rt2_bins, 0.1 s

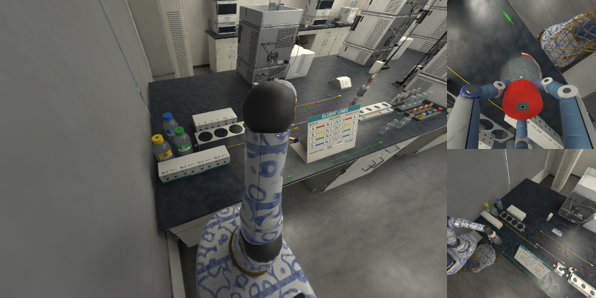R 382 -259 231, 1 -1 -100, -31 95 -1, 39, tips 0 -28 145, 24 14 145, -23 14 145. Base. Camera 13 123 797, 62 -23 -75, -35 -94 0

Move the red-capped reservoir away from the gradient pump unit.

0 125 128 123 128 128 128 211 128 128 128 128 128 128 128 128 128 128 128 128
